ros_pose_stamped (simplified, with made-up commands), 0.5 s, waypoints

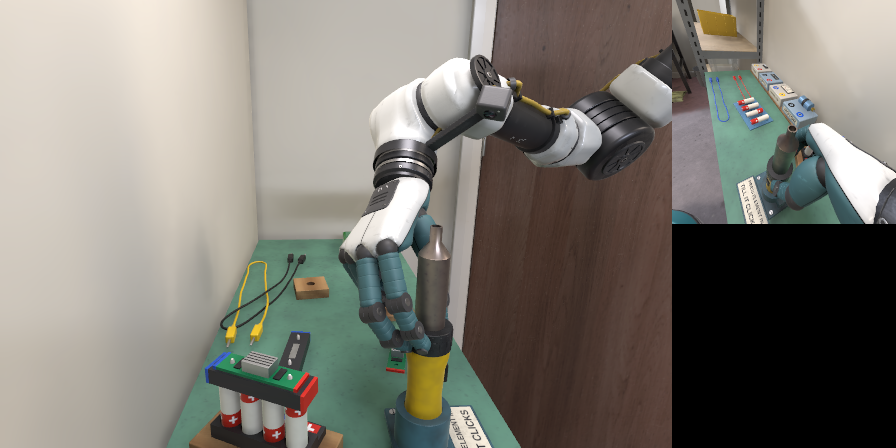R 471 -318 924, -10 42 -90, 97 23 -1, 31, tips 14 24 124, 25 70 126, 6 70 125, -10 43 56, -22 41 51. Base. Camera 707 -95 1103, -52 -81 -27, -84 54 1
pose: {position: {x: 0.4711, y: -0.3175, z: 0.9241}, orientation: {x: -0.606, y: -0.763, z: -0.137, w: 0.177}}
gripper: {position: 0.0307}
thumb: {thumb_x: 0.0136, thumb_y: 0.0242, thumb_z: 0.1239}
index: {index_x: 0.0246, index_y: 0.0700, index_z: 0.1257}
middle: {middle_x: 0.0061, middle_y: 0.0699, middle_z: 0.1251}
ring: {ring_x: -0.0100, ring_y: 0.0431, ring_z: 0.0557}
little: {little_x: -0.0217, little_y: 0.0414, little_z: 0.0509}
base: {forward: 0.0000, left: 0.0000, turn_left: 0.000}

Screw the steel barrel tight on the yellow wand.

pose: {position: {x: 0.4704, y: -0.3169, z: 0.9226}, orientation: {x: -0.645, y: -0.731, z: -0.149, w: 0.168}}
gripper: {position: 0.0159}
thumb: {thumb_x: 0.0232, thumb_y: 0.0637, thumb_z: 0.1066}
index: {index_x: 0.0209, index_y: 0.0456, index_z: 0.1174}
middle: {middle_x: 0.0053, middle_y: 0.0485, middle_z: 0.1157}
ring: {ring_x: -0.0101, ring_y: 0.0434, ring_z: 0.0555}
little: {little_x: -0.0213, little_y: 0.0414, little_z: 0.0509}
base: {forward: 0.0000, left: -0.0002, turn_left: 0.000}
